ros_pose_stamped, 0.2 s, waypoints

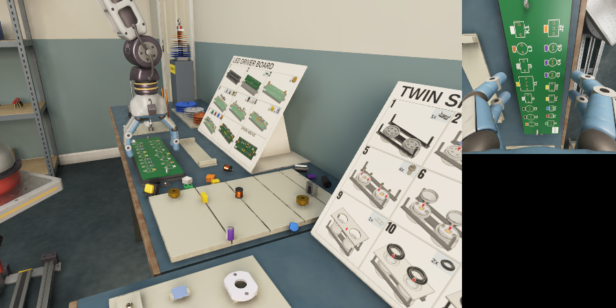R 620 -216 48, 1 0 -100, -68 73 -1, 105, tips 18 -61 147, 18 60 147, -18 60 147, -18 -60 147. Base. Camera -45 -692 339, 87 32 -37, 35 -94 0
pose: {position: {x: 0.6202, y: -0.2158, z: 0.0476}, orientation: {x: -0.365, y: 0.931, z: -0.001, w: 0.005}}
gripper: {position: 0.1046}
thumb: {thumb_x: 0.0184, thumb_y: -0.0606, thumb_z: 0.1472}
index: {index_x: 0.0184, index_y: 0.0601, index_z: 0.1466}
middle: {middle_x: -0.0184, middle_y: 0.0599, middle_z: 0.1468}
ring: {ring_x: -0.0184, ring_y: -0.0601, ring_z: 0.1466}
base: {forward: 0.0000, left: 0.0000, turn_left: 0.000}

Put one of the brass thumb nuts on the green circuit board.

pose: {position: {x: 0.6001, y: -0.2395, z: 0.0546}, orientation: {x: -0.279, y: 0.960, z: -0.003, w: 0.009}}
gripper: {position: 0.0868}
thumb: {thumb_x: 0.0184, thumb_y: -0.0506, thumb_z: 0.1472}
index: {index_x: 0.0184, index_y: 0.0501, index_z: 0.1466}
middle: {middle_x: -0.0184, middle_y: 0.0509, middle_z: 0.1468}
ring: {ring_x: -0.0184, ring_y: -0.0501, ring_z: 0.1466}
